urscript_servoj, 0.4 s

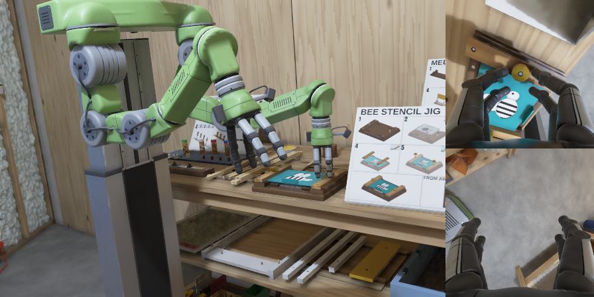R joints 0 -4 82 54 58 -145 86, 580 -197 246, 34 0 -94, 83 -47 30, 126, tips 18 -74 147, 18 74 147, -18 74 147, -18 -74 147. L joints 23 -28 86 48 130 134 -138, 440 351 66, 0 1 -100, 41 -91 -1, 37, tips 19 27 146, 18 -27 147, -18 -25 146, -18 25 146. Torso joints 749. Base. Camera 1096 -904 461, -64 74 -20, 77 63 -10
servoj([-0.0006, -0.0751, 1.4358, 0.9371, 1.0130, -2.5372, 1.5021]) # right
rq_move(0) # right
set_thumb([0.018, -0.074, 0.147]) # right
set_index([0.018, 0.074, 0.147]) # right
set_middle([-0.018, 0.074, 0.147]) # right
set_ring([-0.018, -0.074, 0.147]) # right
servoj([0.4004, -0.4809, 1.4959, 0.8366, 2.2701, 2.3376, -2.4161]) # left
rq_move(180) # left
set_thumb([0.019, 0.027, 0.146]) # left
set_index([0.018, -0.027, 0.147]) # left
set_middle([-0.018, -0.025, 0.146]) # left
set_ring([-0.018, 0.025, 0.146]) # left
set_torso([0.749])
set_base([0.000, 0.000, 0.0000])

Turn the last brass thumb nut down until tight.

servoj([0.3651, -0.3803, 1.3364, 0.9543, 2.1780, 2.4630, -1.6115]) # left
rq_move(178) # left
set_thumb([0.019, 0.027, 0.147]) # left
set_middle([-0.018, -0.026, 0.146]) # left
set_ring([-0.018, 0.026, 0.146]) # left
set_base([0.000, 0.000, -0.0002])
